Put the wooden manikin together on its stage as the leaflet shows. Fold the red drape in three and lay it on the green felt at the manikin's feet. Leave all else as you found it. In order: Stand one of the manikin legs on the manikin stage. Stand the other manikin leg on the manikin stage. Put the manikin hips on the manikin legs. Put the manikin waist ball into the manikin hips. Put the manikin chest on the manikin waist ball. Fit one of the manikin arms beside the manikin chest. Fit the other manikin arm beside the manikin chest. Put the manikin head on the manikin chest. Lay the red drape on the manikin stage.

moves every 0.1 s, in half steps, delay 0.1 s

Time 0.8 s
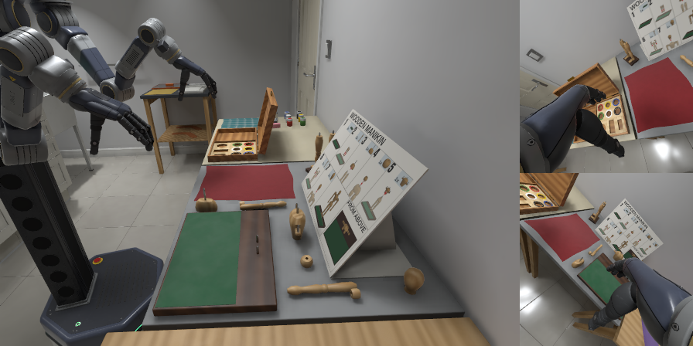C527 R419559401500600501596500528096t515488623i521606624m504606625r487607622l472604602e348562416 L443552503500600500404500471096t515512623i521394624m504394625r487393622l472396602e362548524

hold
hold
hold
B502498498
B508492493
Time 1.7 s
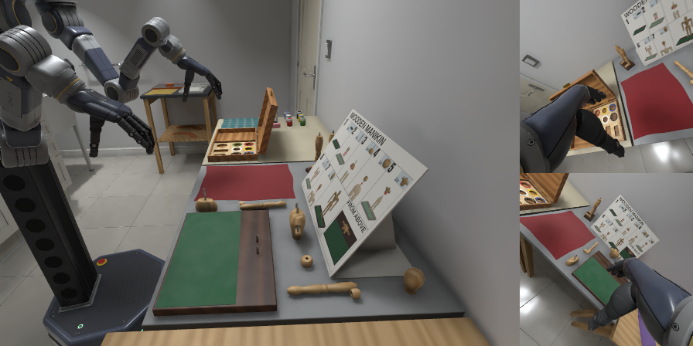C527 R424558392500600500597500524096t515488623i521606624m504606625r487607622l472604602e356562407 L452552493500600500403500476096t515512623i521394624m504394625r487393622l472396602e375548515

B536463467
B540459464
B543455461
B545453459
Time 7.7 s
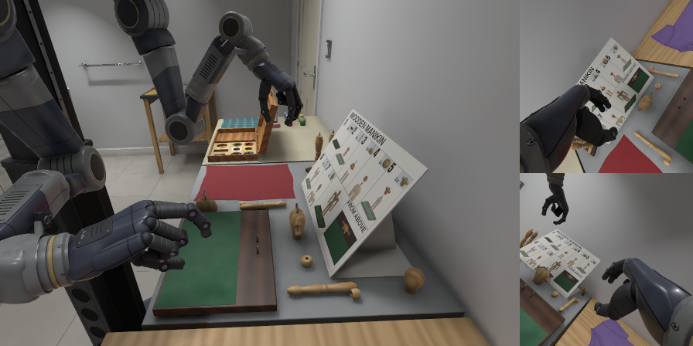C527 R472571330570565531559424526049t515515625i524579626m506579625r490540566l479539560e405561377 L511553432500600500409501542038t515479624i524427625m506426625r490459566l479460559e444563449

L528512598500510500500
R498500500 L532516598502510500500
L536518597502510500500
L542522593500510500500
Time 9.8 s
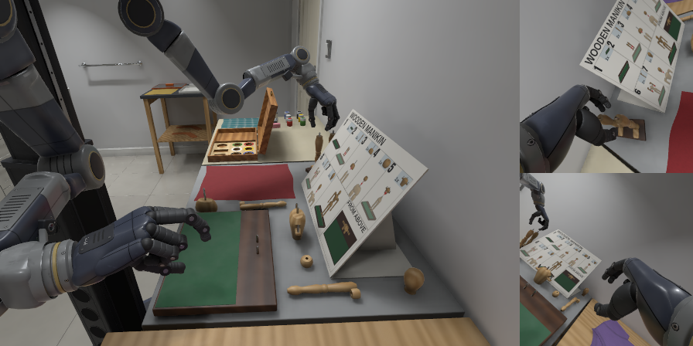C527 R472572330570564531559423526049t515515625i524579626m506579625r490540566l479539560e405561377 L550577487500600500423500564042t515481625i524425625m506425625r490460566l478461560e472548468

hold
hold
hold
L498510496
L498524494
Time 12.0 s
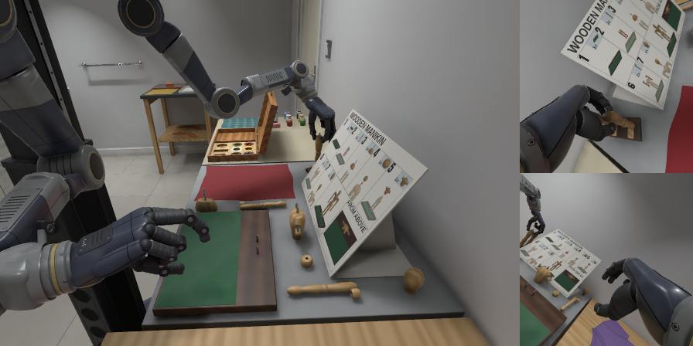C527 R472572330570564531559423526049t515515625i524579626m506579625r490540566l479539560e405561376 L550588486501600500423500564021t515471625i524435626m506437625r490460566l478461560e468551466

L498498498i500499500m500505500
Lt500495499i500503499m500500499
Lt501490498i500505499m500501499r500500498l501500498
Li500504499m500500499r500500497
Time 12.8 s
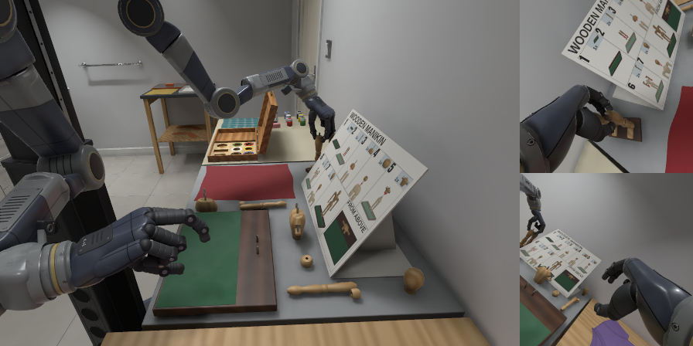C527 R472572330570564531559423526049t515515625i524579626m506579625r490540566l479539560e405561376 L550586486500600500423500564017t515469624i524435626m507439624r490460562l479461556e469550466

L493442491500496500500t501491498i499508498m500504499r500500497l500499498
L486432477500490500500r500500497l501499498
L476434456500484500500m500503499l501499498
L467442437500478500500t501489497i498507498r500499498l500499498
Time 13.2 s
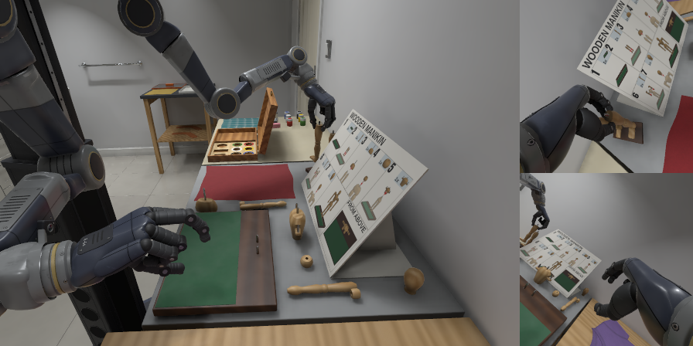C527 R472572330570564531559423526049t515515625i524579626m506579625r490540566l479539560e405561376 L548575483501600501420500560017t515470624i525435626m507440625r490460559l479460554e469551465

L459452423498474500500t502487497i498508498m499503499r500499498e466526453
L455462418498472502500t502486496m499504499l500499498
L455470414500470502500t502486496r499499499l500499499
L454476412500472500500i498510497m500504498r499499499l500499499
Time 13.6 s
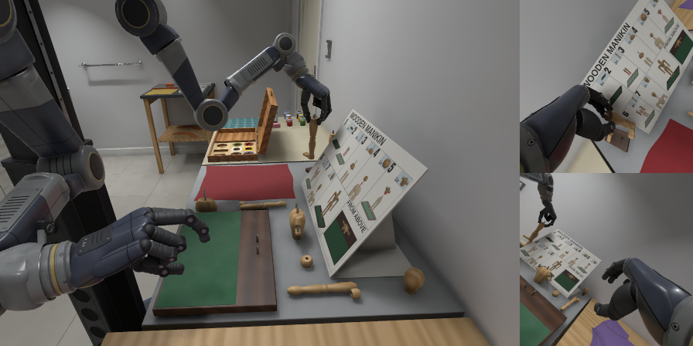C527 R472572330570564531559423526049t515515625i524579626m506579625r490540566l479539560e405561376 L539564463500600501408500540016t515469624i524435626m506440625r490459557l479458551e458558454

L452480410500472500500
L452484410498472502500r500498499
L452488410498472502500
L452492410500472500500
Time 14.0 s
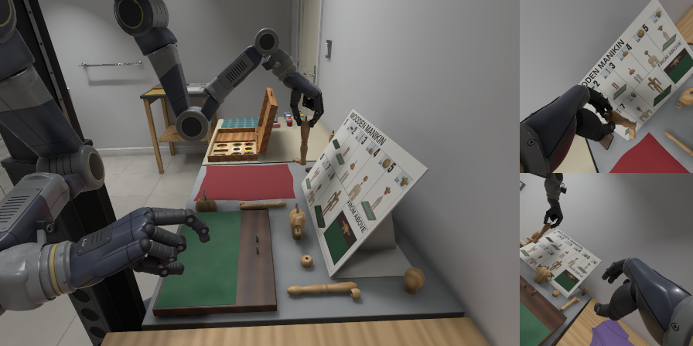C527 R472572330570564531559423526049t515515625i524579626m506579625r490540566l479539560e405561376 L528561443500600500402500519016t515469624i524435626m506441624r490457556l478458551e447562449

L452494410500472500500
L452496410498472500500
L452500410498472500500
L452504412500472502500
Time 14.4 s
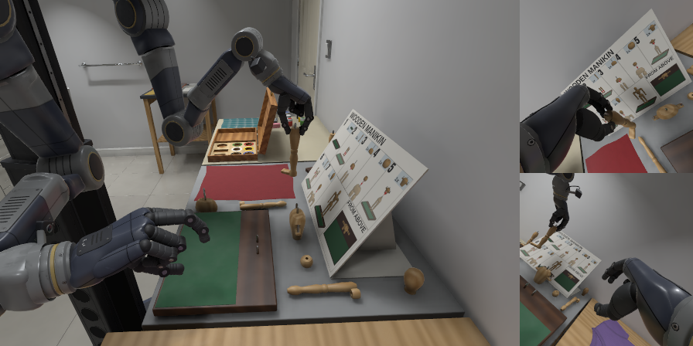C527 R472572330570564531559423526049t515515625i524579626m506579625r490540566l479539560e405561376 L518560423501600500400501498016t515469624i524435626m506441624r490457556l478458551e441563446

L452506412500472502500
L454508412500472500500
L454512412500472500500
L452516412498472500500
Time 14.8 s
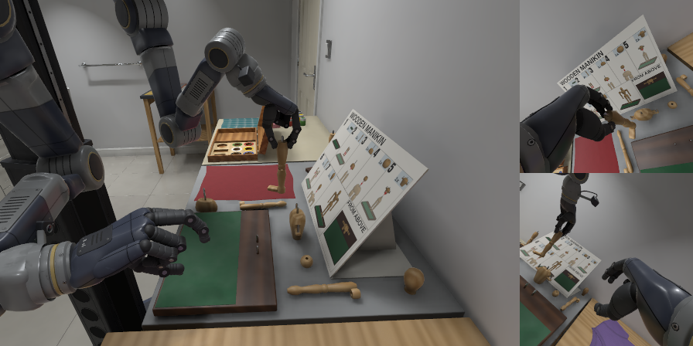C527 R472572330570564531559423526049t515515625i524579626m506579625r490540566l479539560e405561376 L509563404500600501403501477016t515469624i524435626m506441624r490457556l478458551e442562440

L452522412498472500500
L455530416500472502500
L457536419500472502500
R498498502 L462542433498474500500
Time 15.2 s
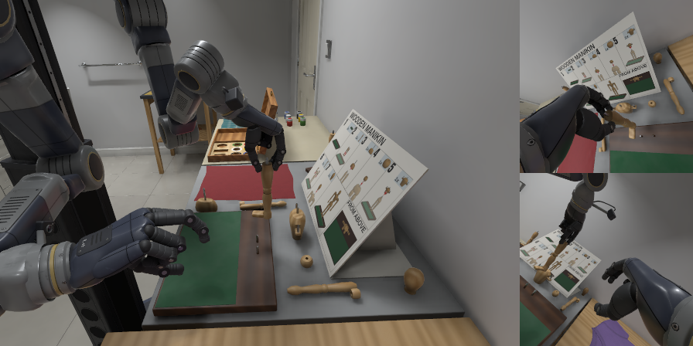C527 R472572330570564531559423526049t515515625i524579626m506579625r490540566l479539560e405561376 L499569384500600501410501456016t515469624i524435626m506441624r490457556l478458551e443559431

L472546450498480500500
L483540469498486500500
L491526489
L496512498t501489497m500502499
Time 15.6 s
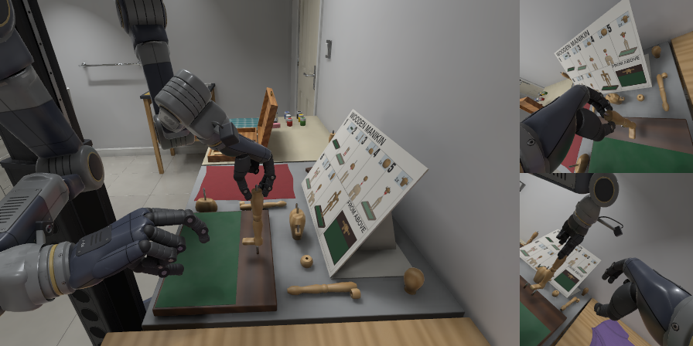C527 R472572330570564531559423526049t515515625i524579626m506579625r490540566l479539560e405561377 L495578376500600501415501447016t515469624i524435626m506441624r490457556l478458551e442558427

L498504502t500492498i499509498m500501500
hold
hold
hold
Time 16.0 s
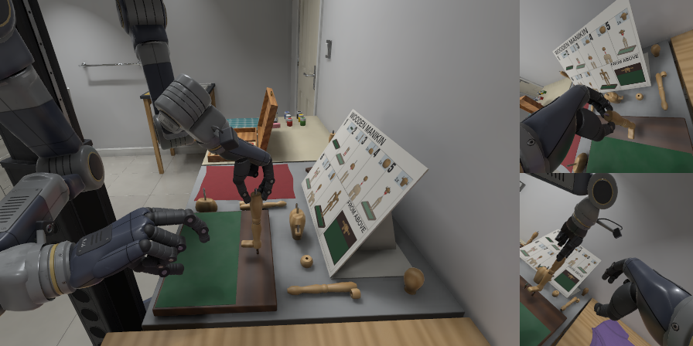C527 R472572330570564531559423526049t515515625i524579626m506579625r490540566l479539560e405561377 L495578376500600500415500447016t514469624i524435626m506440625r490457556l478458551e442558427

hold
hold
L498500504
L499500506t503491497i498508497
L498498504
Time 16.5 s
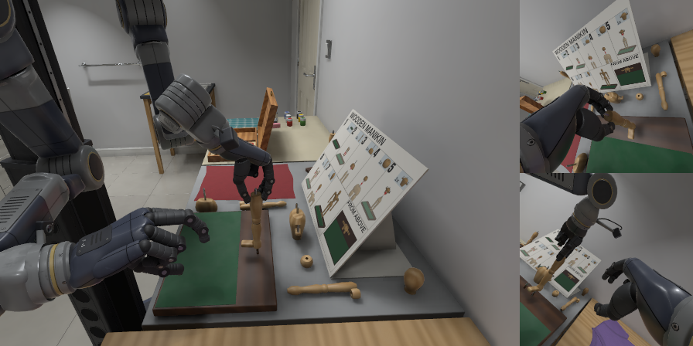C527 R472572330570564531559423526049t515515625i524579626m506579625r490540566l479539560e405561376 L495578377500600500415500447017t514469624i524435626m506440625r490457556l478458551e441558428

hold
hold
L496500504502492498500
L495500506504484496500
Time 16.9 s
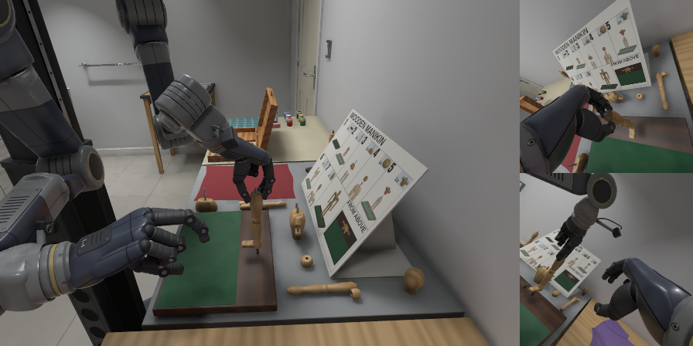C527 R472572330570564531559423526049t515515625i524579626m506579625r490540566l479539560e405561376 L495578377501600501417501445017t515469624i523435626m506441625r490457556l478458551e441558427

L497498506502488498500
hold
hold
hold
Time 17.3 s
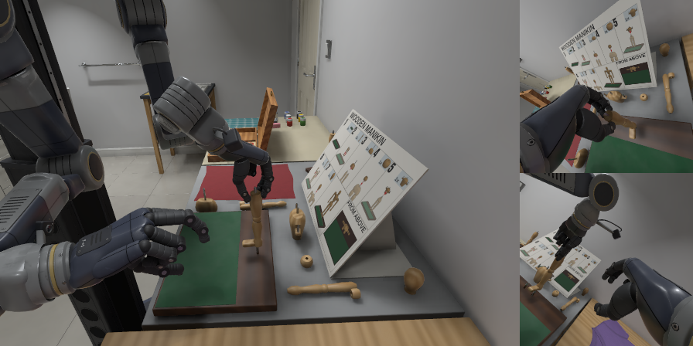C527 R472572330570564531559423526049t515515625i524579626m506579625r490540566l479539560e405561376 L495578378501600502420502441017t515469624i523435626m506441625r490457556l478458551e442558426

L498502502502500500500
L498504502t501491498
L498506502502502502500
L498508502
L498508502
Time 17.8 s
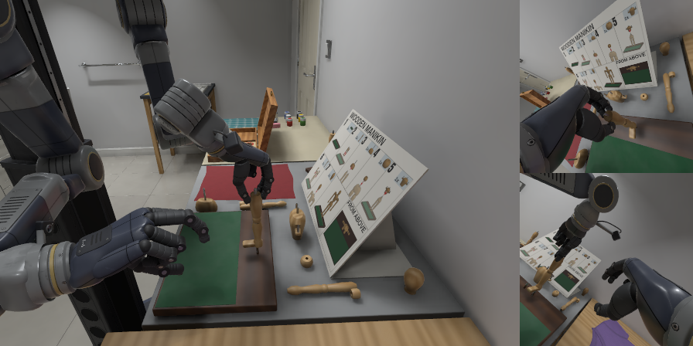C527 R472572330570564531559423526049t515515625i524579626m506579625r490540566l479539560e405561376 L495580378501600503419503441017t515470624i523435626m506441625r490457556l478458551e442558427

L498508502
L496508502
L496508502t501489497i499509497m500502499
L498508502t501488497
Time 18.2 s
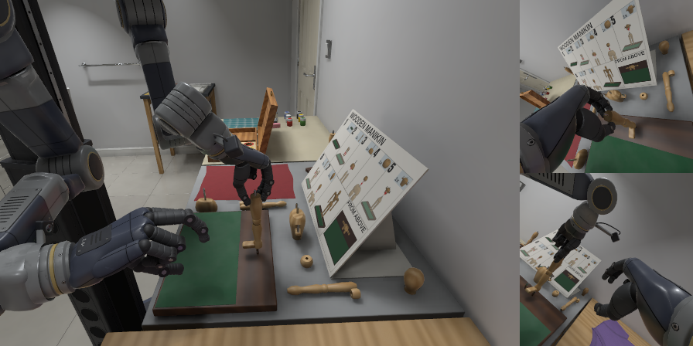C527 R472572330570564531559423526049t515515625i524579626m506579625r490540566l479539560e405561376 L494580378501600503419503441017t515470624i523435625m506440625r490457556l478458551e441558427

Lt502486496i499510497m500503498
Lm500503499
hold
hold
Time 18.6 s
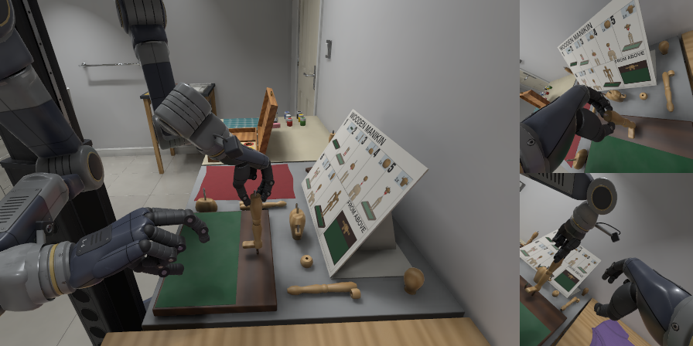C527 R472572330570564531559423526049t515515625i524579626m506579625r490540566l479539560e404561376 L495580378501600503419503441016t514469624i524436625m506440624r490457556l478458551e441558427

L496502502
L496498502
L498494502
L498490502
Lt502492498i498508498m500501499
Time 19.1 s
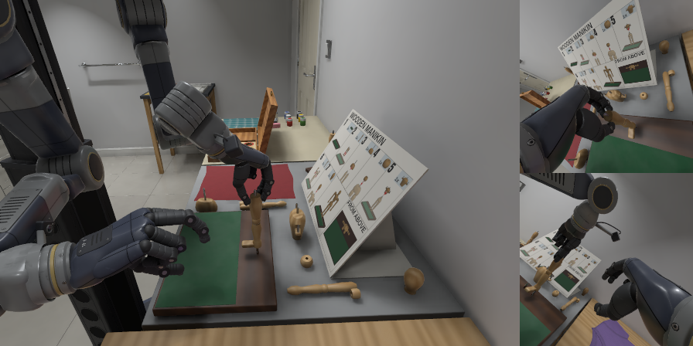C527 R472572330570564531559423526049t515515625i524579626m506579625r490540566l479539560e405561376 L495579378500600503419502441016t514469624i524435625m506440625r490457556l478458551e442558426

hold
hold
L498500502500502498500
L500500500498502498500
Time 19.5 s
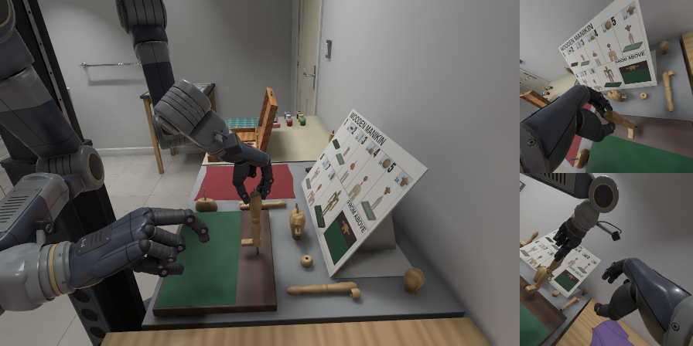C527 R472572330570564531559423526049t515515625i524579626m506579625r490540566l479539560e405561377 L494579378501600503419503442017t515469624i523435625m506440624r490457556l478458551e442558427

L500504500498502498500
L498506502
L498508502
L498506502
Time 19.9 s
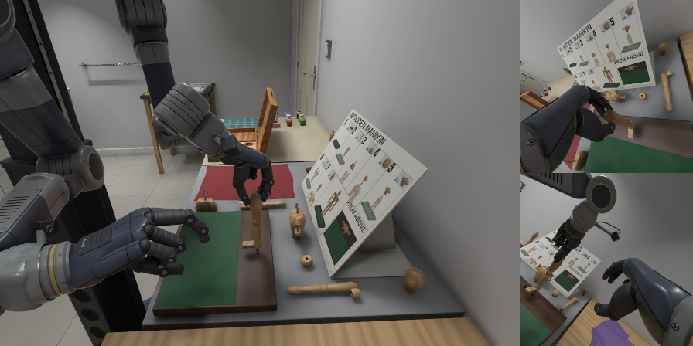C527 R472572330570564531559423526049t515515625i524579626m506579625r490540566l479539560e405561376 L495580377502600503418503442017t515469624i523435625m506440624r490457556l478458551e441558427

L498506502
Lt502489497i499509497m500502500
Lt502487497i499510497m500503500
hold
L498504502
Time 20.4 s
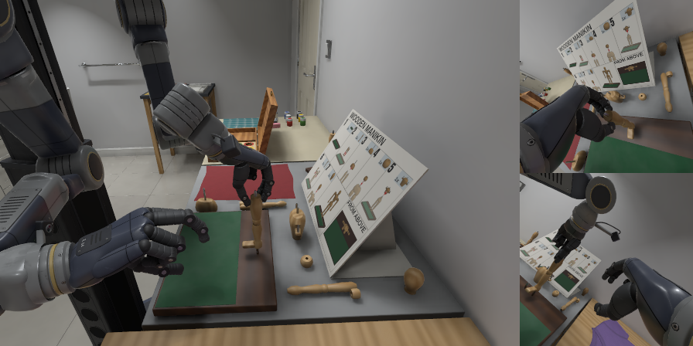C527 R472572330570564531559423526049t515515625i524579626m506579625r490540566l479539560e404561376 L495580377502600502418503442016t515469624i524435625m506440625r490457556l478458551e441558427

L498496502i498510497
L496490504m500503498
L498490504t502489497i498509497
L498494502t502491498i499508498m501501499
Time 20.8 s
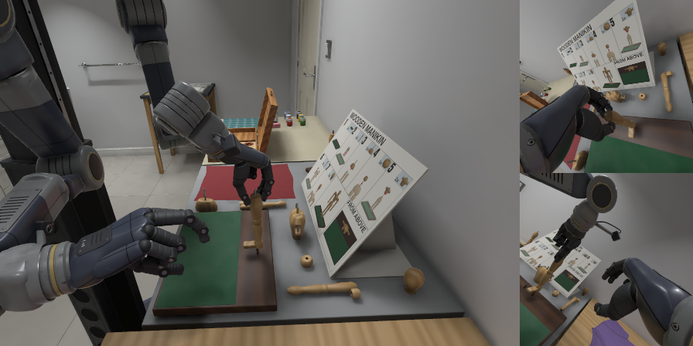C527 R472572330570564531559423526049t515515625i524579626m506579625r490540566l479539560e405561376 L495579378502600503418503443016t515469624i524435625m506441625r490457556l478458551e441558427

hold
hold
L498502502498502502500m500501500
L500504502496506502500
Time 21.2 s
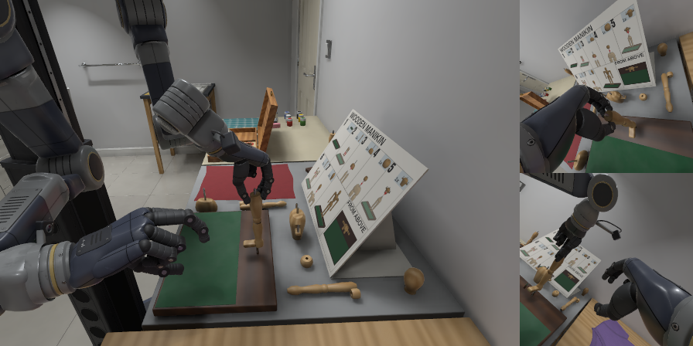C527 R472572330570564531559423526049t515515625i524579626m506579625r490540566l479539560e405561376 L495579377502600503418503443017t515470625i524435625m507440624r490457556l478458551e441558427

L500506502
L498508502
L498508502
L496508502
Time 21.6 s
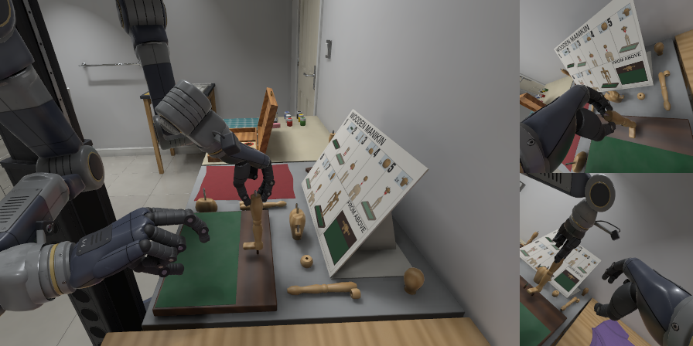C527 R472572330570564531559423526049t515515625i524579626m506579625r490540566l479539560e405561376 L495580377501600501417501445017t515470625i524435625m507440625r490457556l478458551e441558428

L496508502500500502500t502489497i498509497m500502499
L498508502t502487496i498510497m500503499
hold
hold
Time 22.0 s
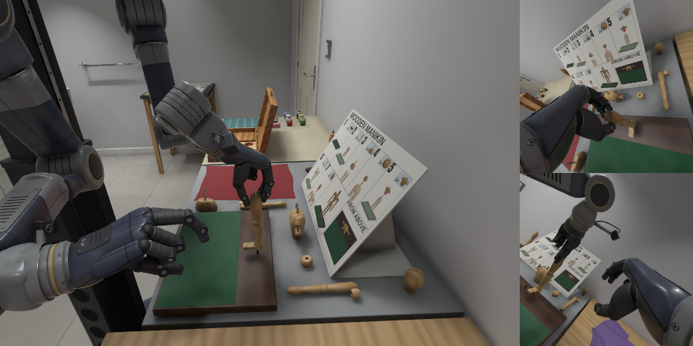C527 R472572330570564531559423526049t515515625i524579626m506579625r490540566l479539560e404561376 L495580377501600501417501445017t515470624i524435625m507440625r490457556l478458551e441558428

L496502504t502484495i498511497m500504498
L496496504t503478493i498514496m499507497
L498494502t503477492i498515495
L498492502t502481494i498514496
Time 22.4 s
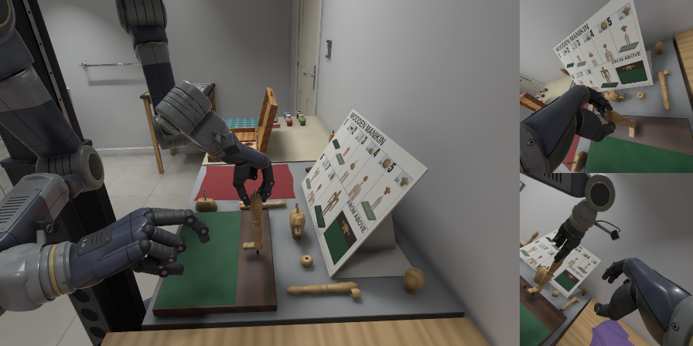C527 R472572330570564531559423526049t515515625i524579626m506579625r490540566l479539560e404561376 L495580377500600501417501445016t515469624i524435626m506441625r490457556l478458551e441558428

Lt502485495i498513496m500504498
L498496502
hold
hold
